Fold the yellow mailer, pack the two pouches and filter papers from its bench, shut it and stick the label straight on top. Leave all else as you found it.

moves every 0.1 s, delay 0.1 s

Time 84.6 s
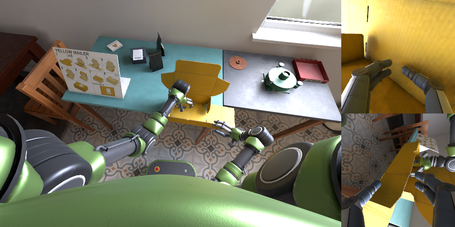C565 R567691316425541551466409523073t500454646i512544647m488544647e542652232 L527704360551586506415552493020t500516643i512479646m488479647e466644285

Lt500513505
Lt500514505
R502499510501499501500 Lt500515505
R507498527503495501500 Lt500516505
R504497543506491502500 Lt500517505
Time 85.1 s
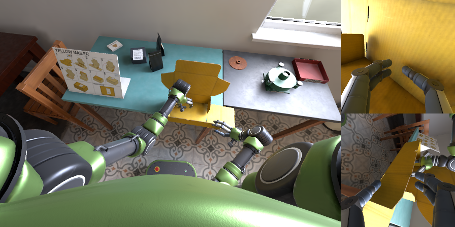C565 R568691319424540551466409522073t500454646i512544647m488544647e544653234 L527703360551586506415552493021t500517644i512479646m488479647e467644286

R495497551508487502500 Lt500518505
R479498548510485503500 Lt500519505
R464498538510485502500t500501500 Lt500520505
R452499522509486501500 Lt500520505
R447500505508488499500 Lt500521505
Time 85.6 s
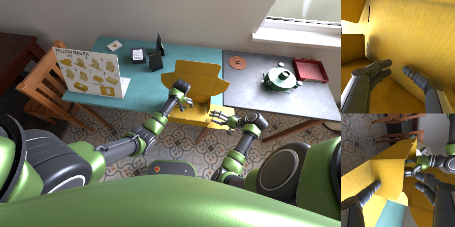C565 R561690335415533540466406506073t500454646i512544647m488544647e553654243 L527703360551586506415552493022t500518644i512479646m488479647e466644285

R448501487506490498500 Lt500522504
R453501472505493498500 Lt500523504
R464501469504495499500 Lt500523504
R479501478 Lt500523504
R496500497501499501500t500502500 Lt500524504
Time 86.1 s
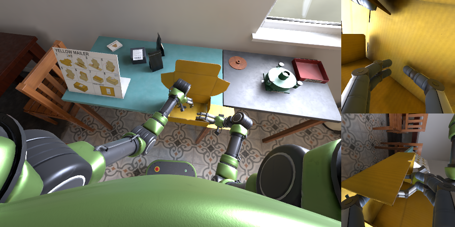C565 R542691329411533532464407494073t500454646i512544647m488544647e548653232 L527703360551586506415552493024t500520645i512479646m488479647e467643286

R511500517498502502500t500502500
R525499530496504502500 Lt500524504
R537498535495506502500 Lt500525504
R546498527495508501500
R551499515494509501500
